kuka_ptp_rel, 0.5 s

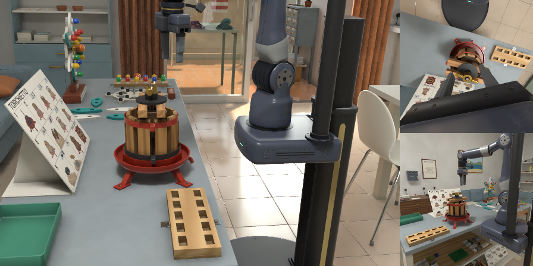R joints -20 10 84 0 86 -12, 407 129 358, 0 0 -100, -53 85 0, 60. Torso joints 517. Base. Camera 493 1378 587, -13 -93 -35, -99 13 2

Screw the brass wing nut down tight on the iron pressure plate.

PTP_REL {A1 -0.72, A2 -9.77, A3 5.68, A4 0.00, A5 4.10, A6 0.71}
